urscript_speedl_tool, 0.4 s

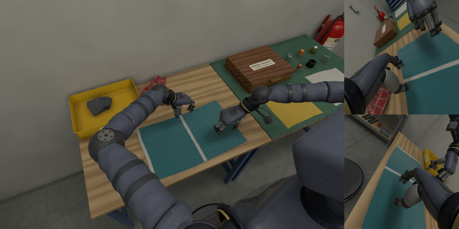R 238 770 468, -3 100 -1, -97 -4 -26, 53, tips 15 13 124, 24 81 125, 6 81 125, -10 40 66, -21 39 60. L 45 751 556, 3 100 2, -85 3 -53, 54, tips 15 -12 124, 24 -81 126, 6 -81 126, -10 -40 66, -21 -39 59. Base. Camera 875, -1 81 59, 100 1 0

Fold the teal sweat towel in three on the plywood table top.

speedl(in_tool([0.050, 0.077, 0.076, 0.01, 0.01, -0.26]), a=5) # right
rq_move(113) # right
set_thumb([0.000, 0.000, 0.000]) # right
set_index([0.000, 0.000, 0.000]) # right
set_middle([0.000, 0.000, 0.000]) # right
set_ring([0.000, 0.000, 0.000]) # right
set_little([0.000, 0.000, 0.000]) # right
speedl(in_tool([-0.035, -0.168, 0.113, 0.00, 0.01, 0.26]), a=5) # left
rq_move(111) # left
set_thumb([0.000, 0.000, 0.000]) # left
set_index([0.000, 0.000, 0.000]) # left
set_middle([0.000, 0.000, 0.000]) # left
set_ring([0.000, 0.000, 0.000]) # left
set_little([0.000, 0.000, 0.000]) # left
set_base([0.000, 0.000, 0.000])
